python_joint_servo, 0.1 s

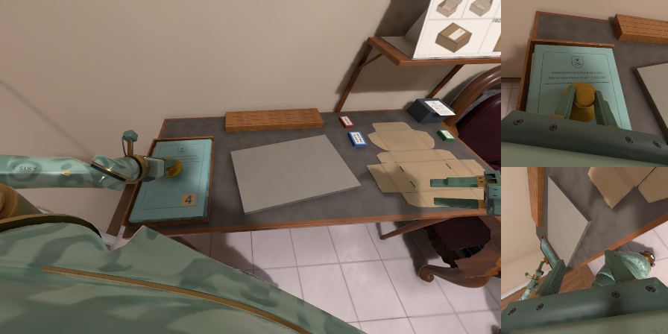R joints 55 61 -45 71 -92 97 -25, 525 -363 168, 11 74 -67, -6 -67 -74, 70. L joints 83 101 -120 137 14 -52 -73, 365 428 112, 70 13 -70, 19 -98 1, 33. Torso joints 307. Base. Head 22 54. Camera 146 28 573, 54 22 -81, 37 -93 0
right.servo_j([0.968, 1.057, -0.793, 1.240, -1.605, 1.688, -0.437])
right.gripper.move(0.070)
left.servo_j([1.449, 1.766, -2.091, 2.397, 0.237, -0.915, -1.276])
left.gripper.move(0.033)
torso.move(0.307)
base.move(0.000, 0.000, 0.000)
head.move(0.384, 0.949)

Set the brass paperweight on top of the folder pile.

right.servo_j([0.968, 1.056, -0.794, 1.238, -1.605, 1.689, -0.439])
left.servo_j([1.449, 1.771, -2.089, 2.403, 0.235, -0.916, -1.278])
left.gripper.move(0.023)
